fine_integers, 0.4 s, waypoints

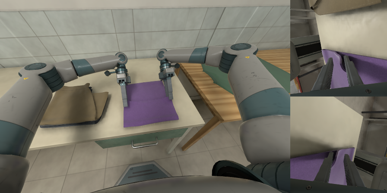R 498 -214 855, -76 -3 -64, -64 -2 77, 30. L 482 51 855, -76 -3 -65, 65 2 -76, 30. Base. Head -8 48. Camera 135 -12 1301, 66 -9 -75, -14 -99 0
49799,-21383,85486,17259,-16709,-7777,2952,48198,5144,85476,-16790,-17382,8048,3031,0,0,0,-1397,8379

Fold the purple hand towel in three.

53176,-21230,88678,17258,-16686,-7775,3611,51604,5287,88654,-16882,-17240,7987,3476,-20,0,1,-1397,8345
